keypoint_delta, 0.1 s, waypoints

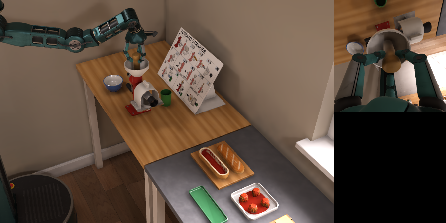R -145 1162 1825, -2 99 -11, -29 -11 -95, 27, tips 0 -21 152, 19 11 152, -19 11 152. Base. Camera 2335, 0 63 78, 100 0 0

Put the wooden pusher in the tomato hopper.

R499500500502501504499500495t500498500i502501500m498501500 B500500500
